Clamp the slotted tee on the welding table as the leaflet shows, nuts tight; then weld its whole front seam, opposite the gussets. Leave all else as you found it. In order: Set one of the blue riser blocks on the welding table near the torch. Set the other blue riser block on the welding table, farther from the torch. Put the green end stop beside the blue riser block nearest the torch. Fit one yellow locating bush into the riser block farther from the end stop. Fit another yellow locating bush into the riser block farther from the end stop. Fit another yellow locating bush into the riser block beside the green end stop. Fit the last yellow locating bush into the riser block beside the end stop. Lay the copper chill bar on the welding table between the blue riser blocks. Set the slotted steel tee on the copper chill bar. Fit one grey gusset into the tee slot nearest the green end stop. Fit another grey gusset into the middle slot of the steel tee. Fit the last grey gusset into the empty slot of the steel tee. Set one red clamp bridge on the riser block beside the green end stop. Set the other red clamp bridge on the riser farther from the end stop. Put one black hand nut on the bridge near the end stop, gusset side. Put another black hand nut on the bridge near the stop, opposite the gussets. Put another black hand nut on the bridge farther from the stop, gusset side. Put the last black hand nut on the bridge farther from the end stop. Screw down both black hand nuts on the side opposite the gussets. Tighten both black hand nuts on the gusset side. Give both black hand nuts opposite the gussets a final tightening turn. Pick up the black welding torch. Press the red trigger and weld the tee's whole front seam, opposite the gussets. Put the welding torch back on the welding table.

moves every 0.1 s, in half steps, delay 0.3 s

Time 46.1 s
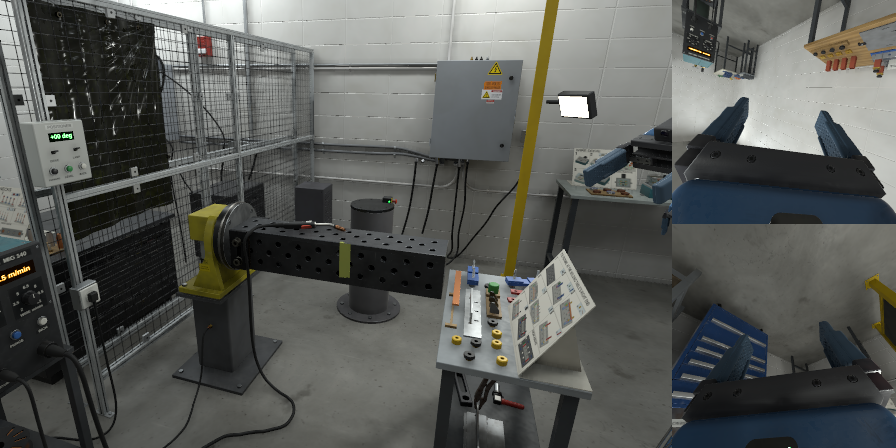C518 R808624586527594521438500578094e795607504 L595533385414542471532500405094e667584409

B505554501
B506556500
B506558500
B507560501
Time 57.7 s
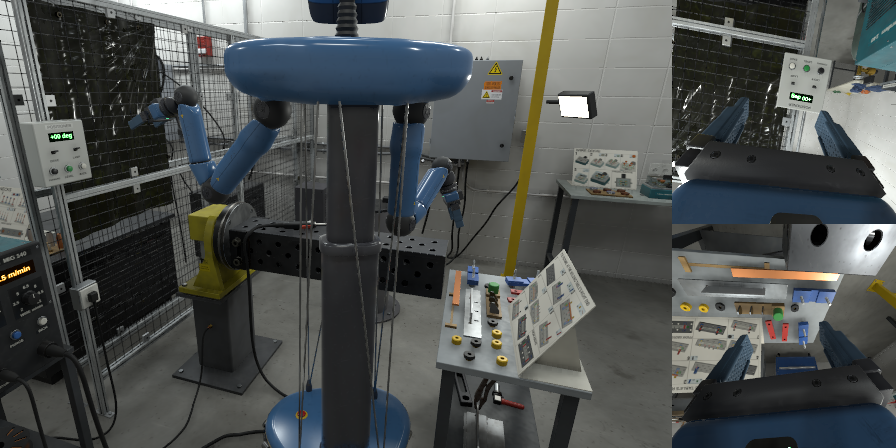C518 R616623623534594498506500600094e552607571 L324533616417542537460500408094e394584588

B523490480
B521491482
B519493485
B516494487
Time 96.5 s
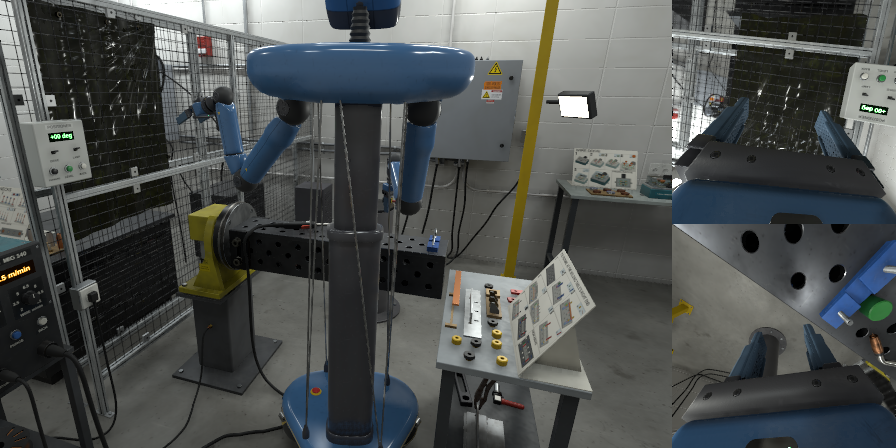C518 R566635698499600508409502458054e568603619 L346533670424542549446500416094e410584629

R607522452494546500500
R604524446494546501500
R602528441496546501500
R599530437498546500500
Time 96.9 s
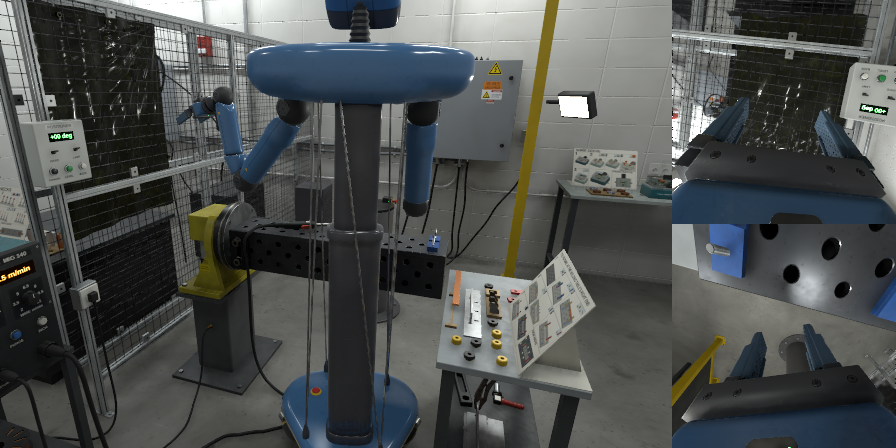C518 R591638692500600504400501492054e573604615 L346533670424542549446500416094e410584629

R597532434498548499500
R591534429498548499500
R586536424500548498500
R580538417500548498500
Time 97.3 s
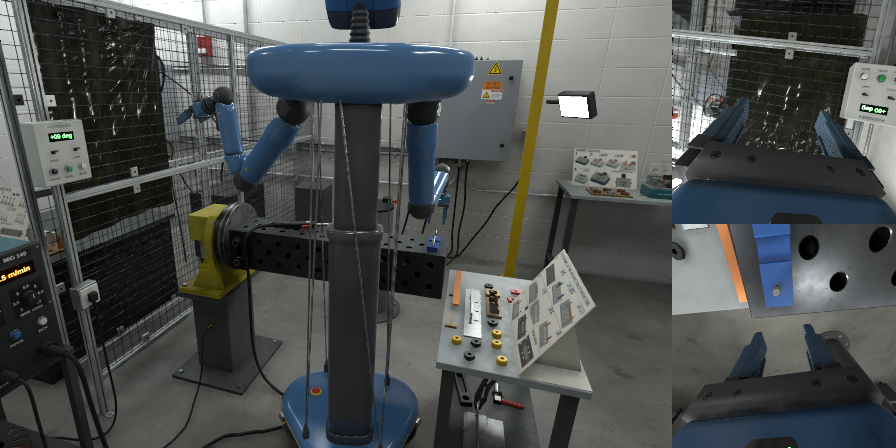C518 R614644679499600501404499526054e578604610 L346533670424542549446500416094e410584629

R572540411500548498500
R565540409500546498500
R558544404500546500500
R549548401498546500500
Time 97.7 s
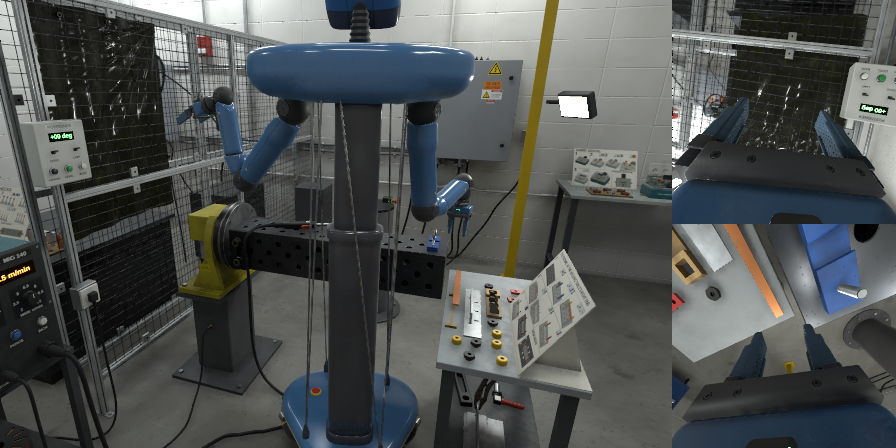C518 R631651665499600501417499556054e579605605 L346533670424542549446500416094e410584629

R542552400498546499500
R532556401500546498500
R523560405500542498500
R512562425498534499500
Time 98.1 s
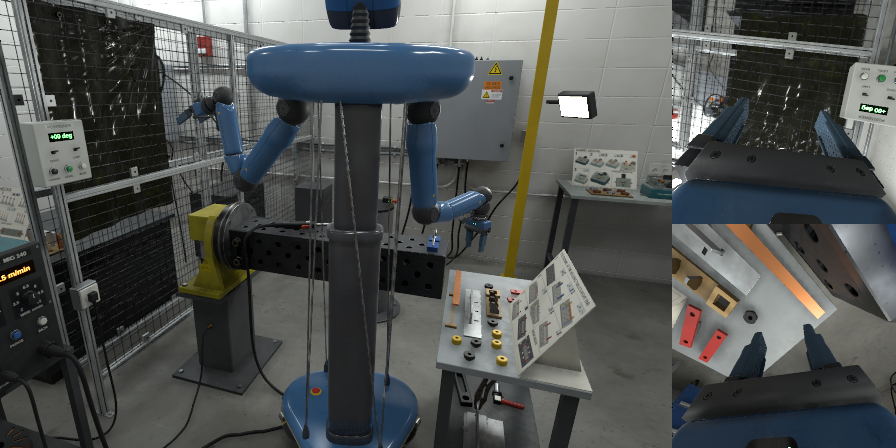C518 R646661642499600501445499584054e579606599 L346533670424542549446500416094e410584629

R503556448498524500500
R499536471
hold
R500502500500500498500
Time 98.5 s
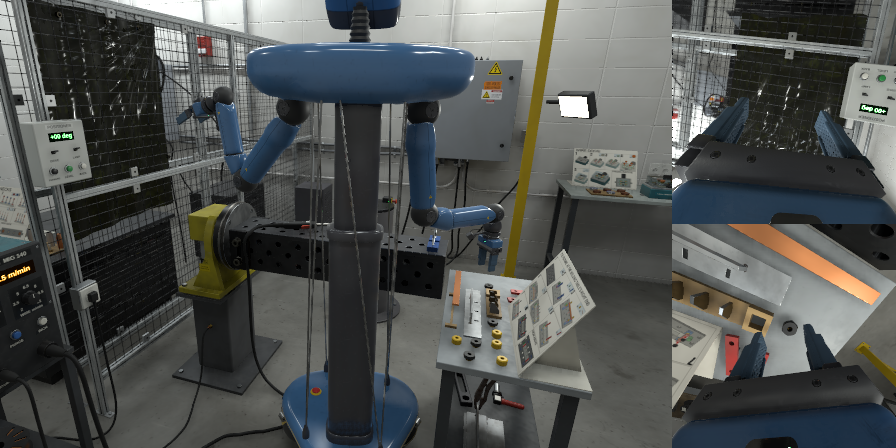C518 R652674623500600501474499596054e577606596 L346533670424542549446500416094e410584629

R500500500
hold
hold
hold
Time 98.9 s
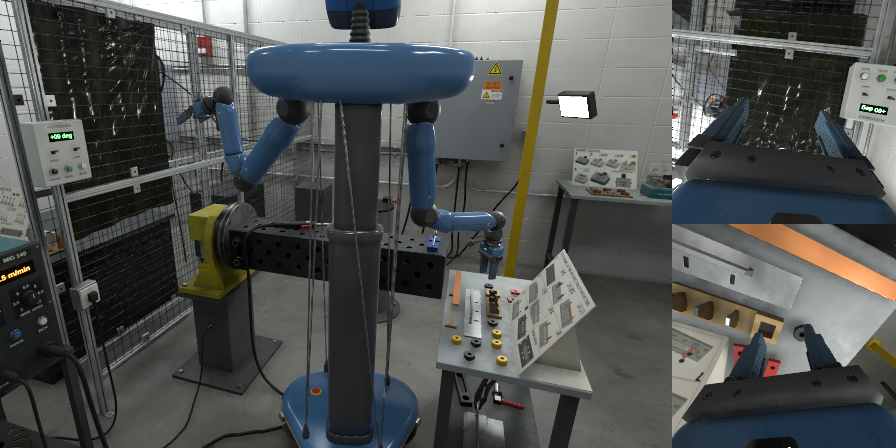C518 R652679619500600501479499598054e576606595 L346533670424542549446500416094e410584629

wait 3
B500501497
B499504486
R500500500 B497507472
B496511459
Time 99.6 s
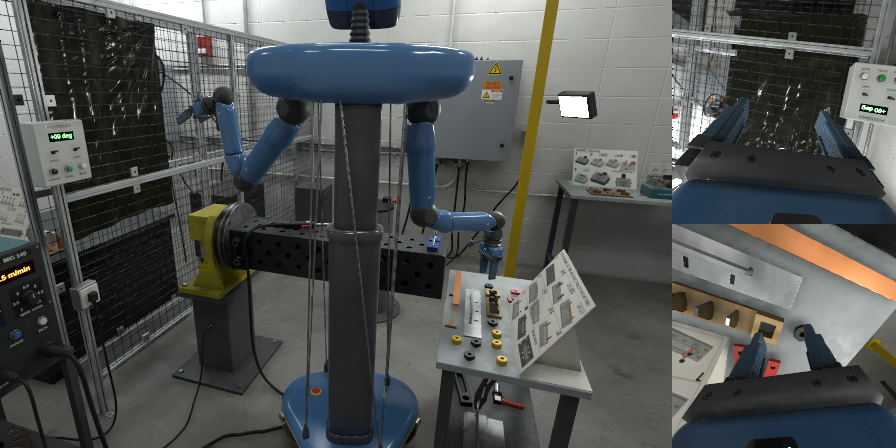C518 R652679619500600501479499598054e576606595 L346533670424542549446500416094e410584629

B495514447
B494517438
B494518432
B494519428
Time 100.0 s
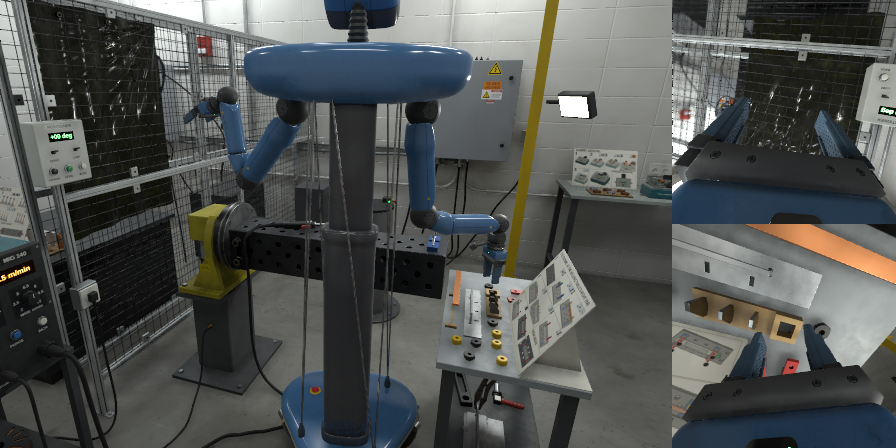C518 R652679610500600500484500599054e575606589 L350533680427542554441500419094e411584636

B494519428
B494518433
B495516439
B496513449
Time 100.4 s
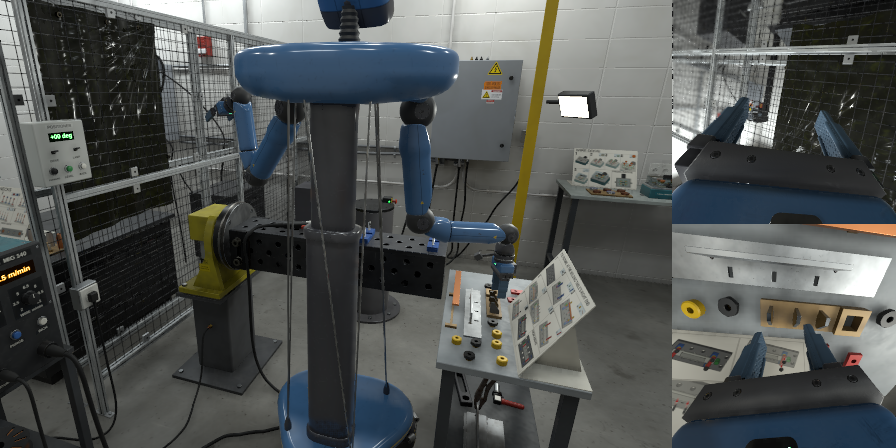C518 R647679576500600501507499600054e568606575 L368533711441542568425500434094e418584654

B497510460
B498507474
B499503488
hold
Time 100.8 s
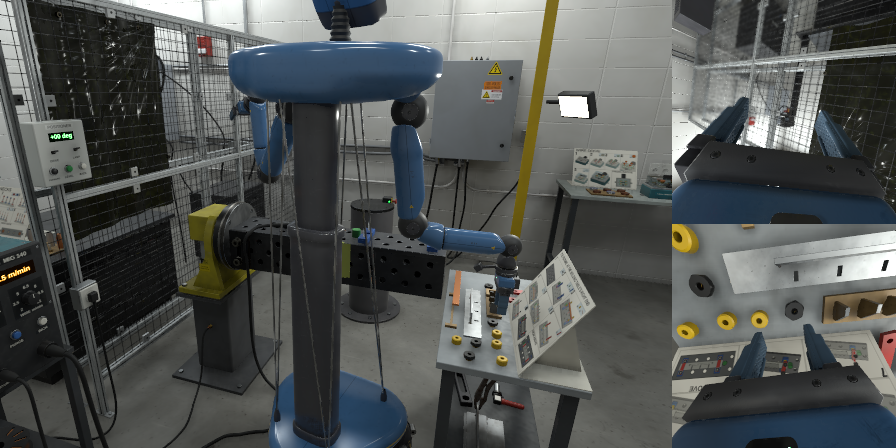C518 R639679552500600501523499597054e560606563 L386533732453542577415500448094e427584669

hold
hold
hold
hold
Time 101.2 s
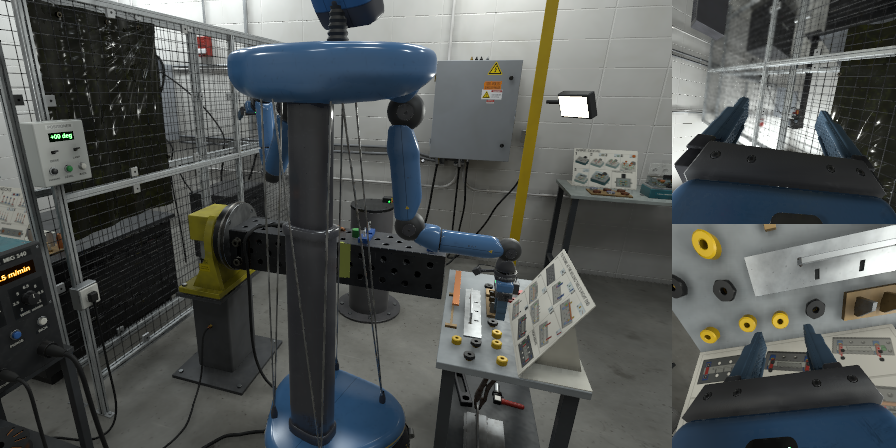C518 R635679543501600501530499595054e558606560 L395533740458542580411500454094e430584672

R499500499
R499502496
R499516493500502500500
R500530492
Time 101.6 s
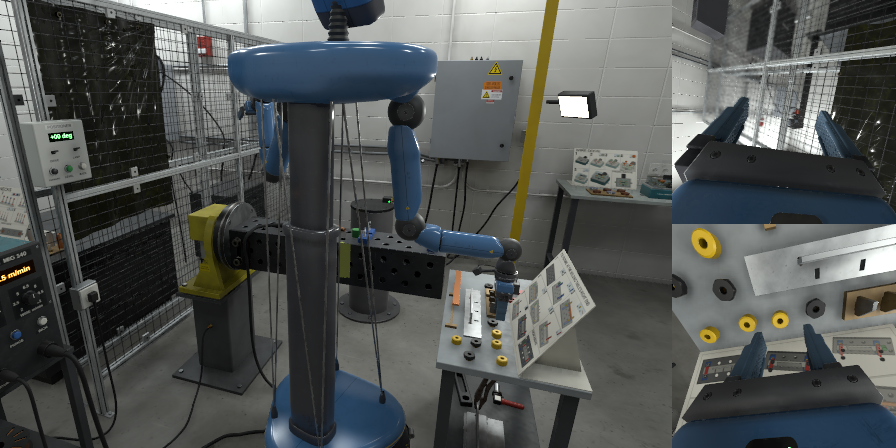C518 R635679543500600501530499595054e558606560 L395533739458542580411500454094e430584672

R499532493499502501500
R499524496
R500512500
hold
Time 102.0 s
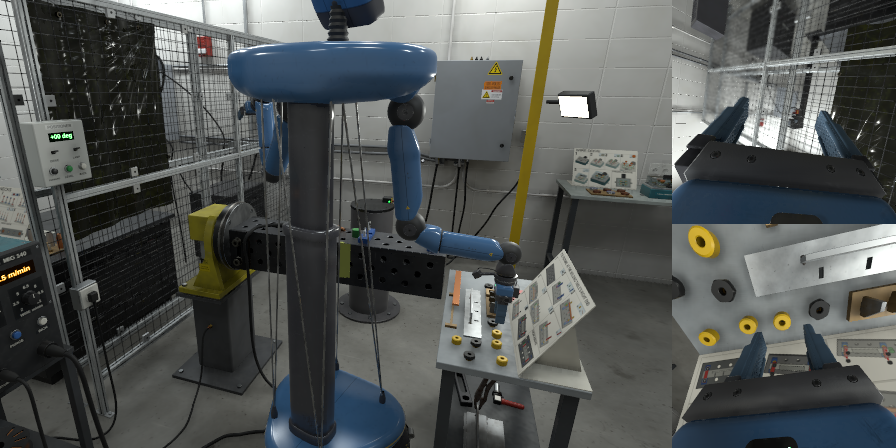C518 R635682542500600501530499595054e558606560 L395533739458542580411500454094e430584672

hold
hold
R500522497
R501542496
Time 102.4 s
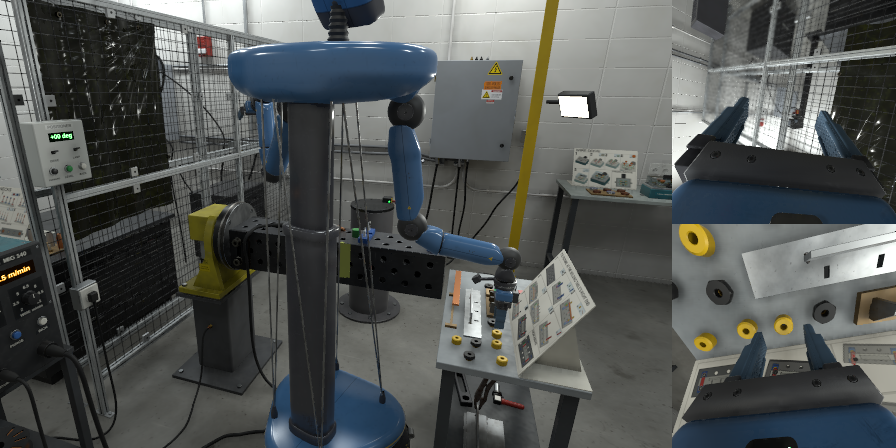C518 R635686542500600500531500595054e559606560 L395533739458542580411500454094e430584672

R501546499
R500542500
R500534500
R500522500
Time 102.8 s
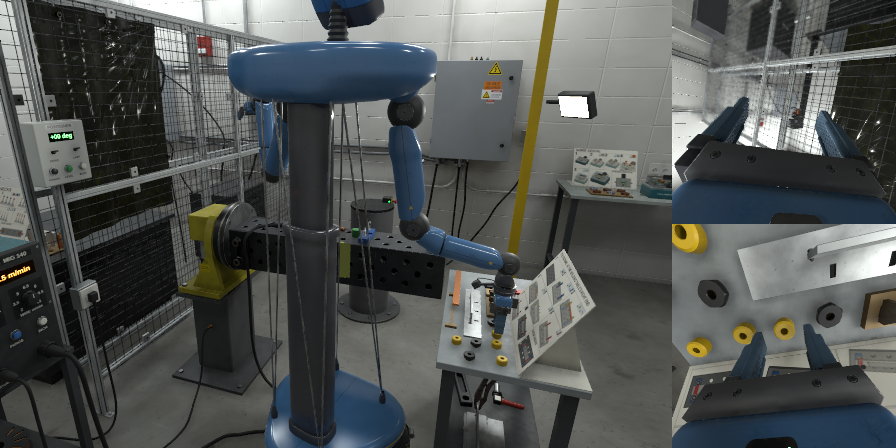C518 R635690541500600500531500595054e561606559 L394533739458542580411500454094e430584672

R497512500
hold
hold
R500498500500500500460
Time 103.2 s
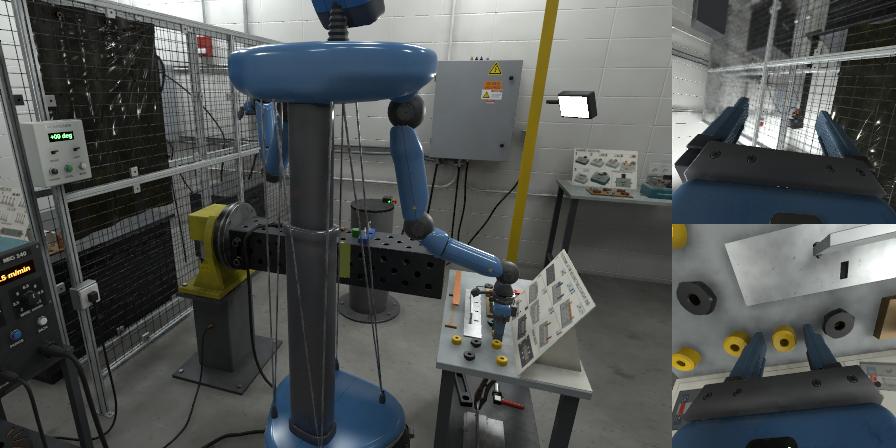C518 R635698541500600500531500595054e564605558 L395533739458542580411500454094e430584672

R500498500500500500460
R500500500500500500460
hold
R500500500500500500460
R501498499500500500469
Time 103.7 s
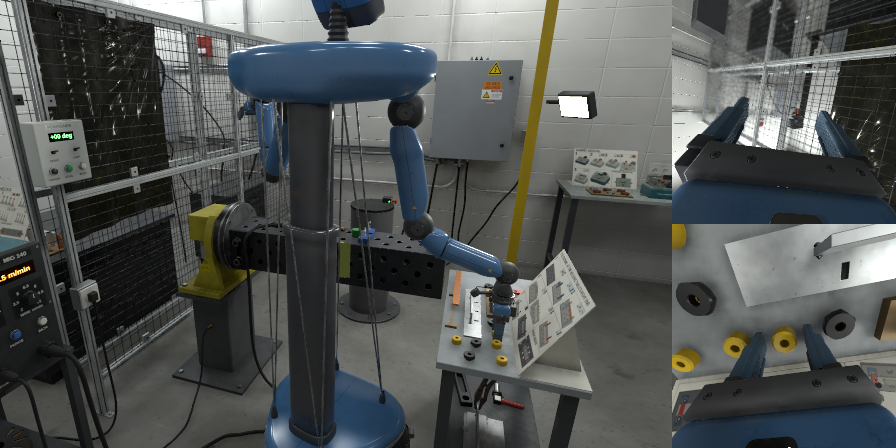C518 R635698541500600500531500595053e564605558 L395533739458542580411500454094e430584672

hold
R500500500
hold
hold
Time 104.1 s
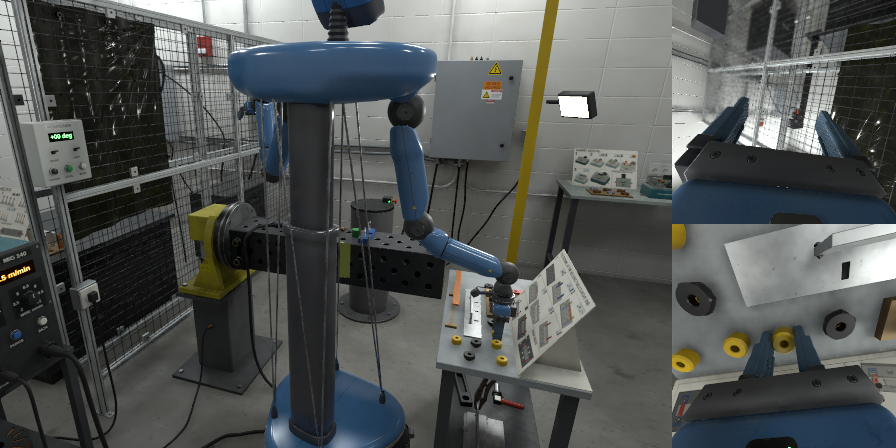C518 R635698541500600500531500595031e564605558 L395533739458542580411500454094e430584672

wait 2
R503470503500498500500
R508440509500496500500
R524430533500488500500
R537430559500480500500
R543434578500474500500
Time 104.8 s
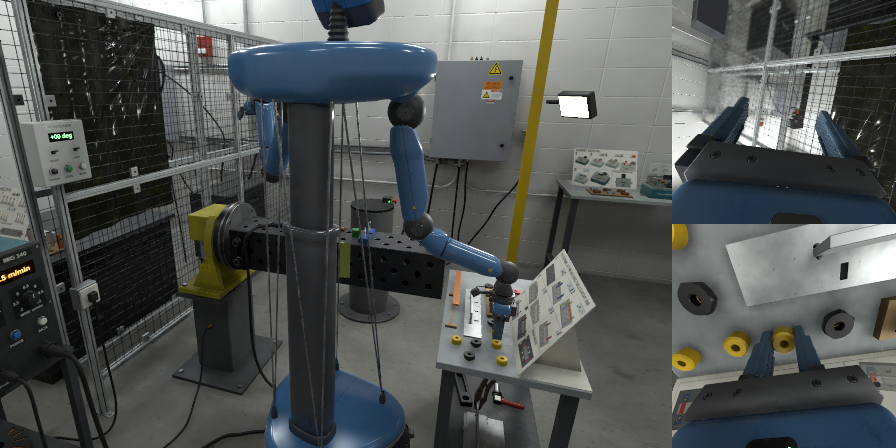C518 R635698541500600500531500595031e563606559 L395533739458542580411500454094e430584672

R541440591500472500500
R535446597501470501500
R527452599503470500500
R521454602503470500500
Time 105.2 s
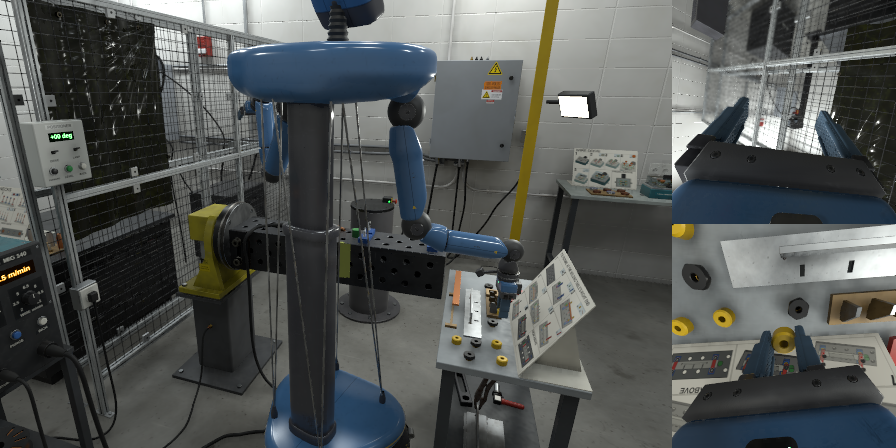C518 R642681553500600499517501598031e564606561 L394533739458542580411500454094e430584672

R513454605500470500500
R507454608500470500500
R498458607501470501500
R493460607501470501500
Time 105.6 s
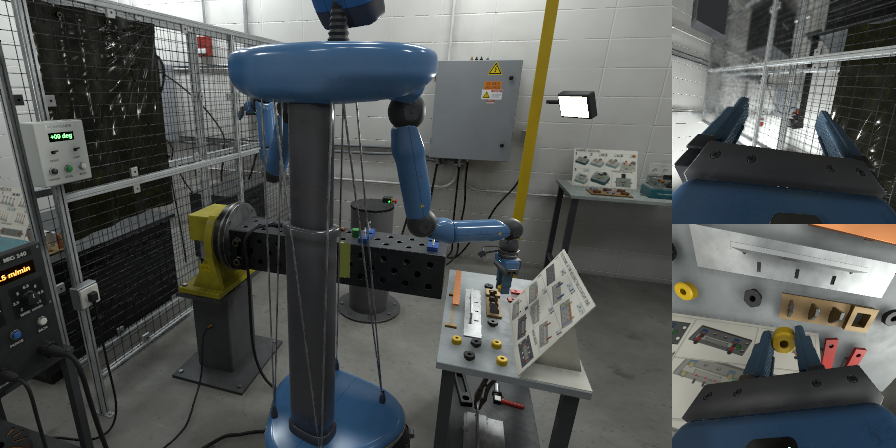C518 R648670575500600500495500600031e569605564 L395533739458542580411500454094e430584672

R486460606501472501500
R479460604501472499500
R473462604501472499500
R466464603501472501500
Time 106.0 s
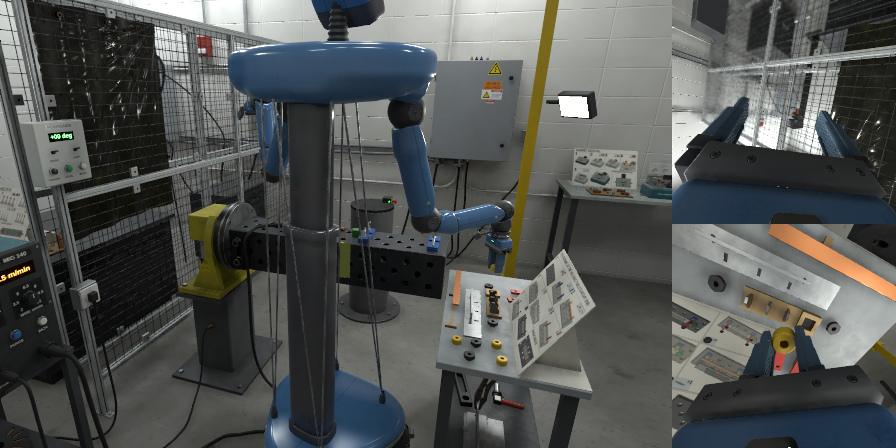C518 R648662595500600499475501597031e573603571 L395533739458542580411500454094e430584672

R459464601501472501500
R453464598500472500500
R448466595500472500500
R442468592501472501500
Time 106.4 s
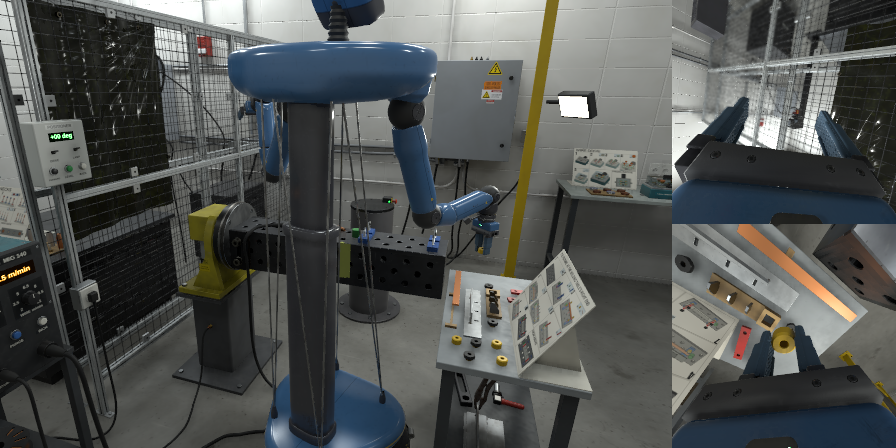C518 R642652621501600500452501588031e575601578 L395533739458542580411500454094e430584672

R436468590501472501500
R429468585501474501500
R425472581500474500500
R427476574500474500500
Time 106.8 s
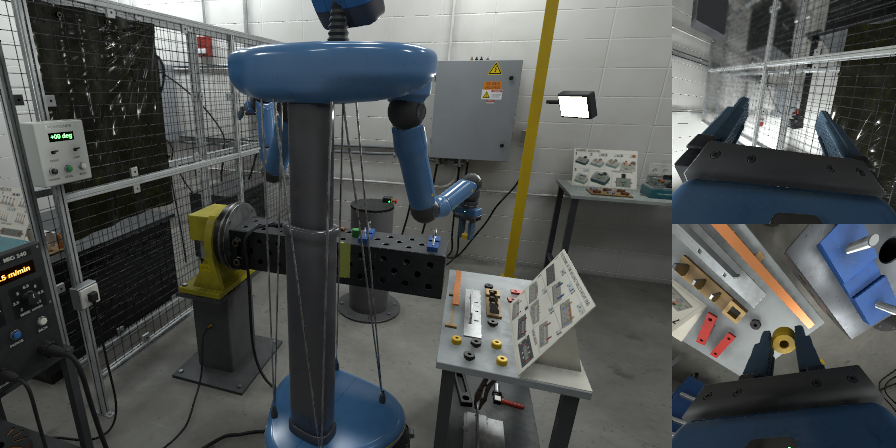C518 R631645643501600500435501576031e574599587 L395533739458542580411500454094e430584672

R431484564501478501500
R451504542501484501500
R474522522500492500500
R490520507
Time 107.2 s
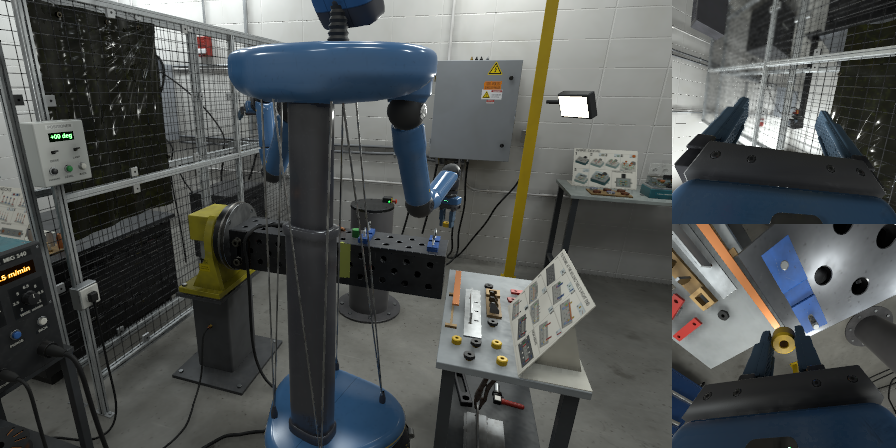C518 R615639661501600500421501561031e571597596 L395533739458542580411500454094e430584672

hold
R501498499501500501500
R500498500
hold
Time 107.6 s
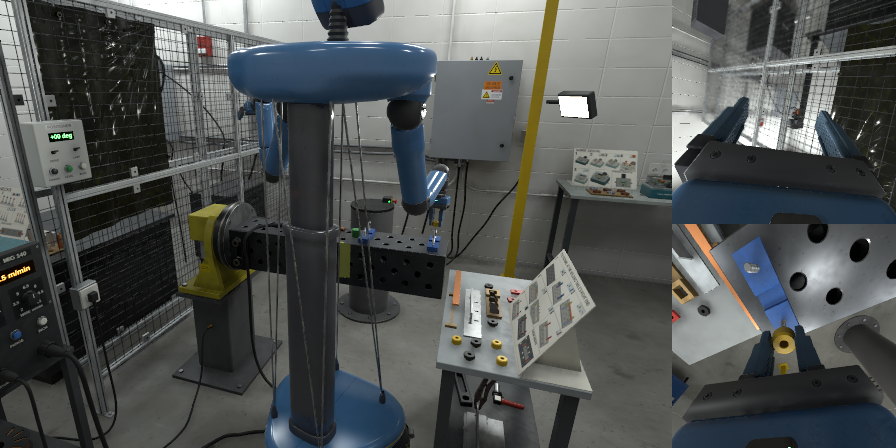C518 R607642667501600500416501555031e569597598 L394533739458542580411500454094e430584672

hold
hold
R501500499
R501502499
